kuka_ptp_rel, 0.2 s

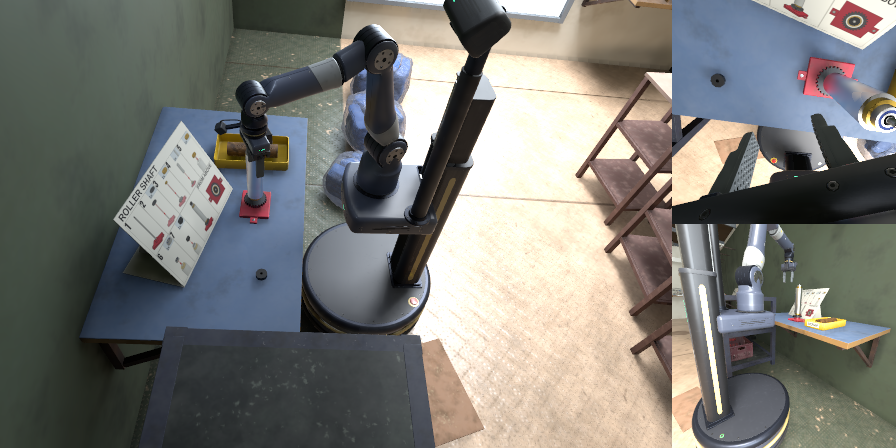R joints -23 22 76 0 82 0, 464 166 1028, -1 -1 -100, 39 -92 1, 56. Torso joints 428. Base. Camera 402 1119 1938, -13 -63 -77, -99 7 11

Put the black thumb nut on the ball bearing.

PTP_REL {A1 -5.51, A2 2.82, A3 -1.39, A4 0.15, A5 -1.48, A6 -0.23}
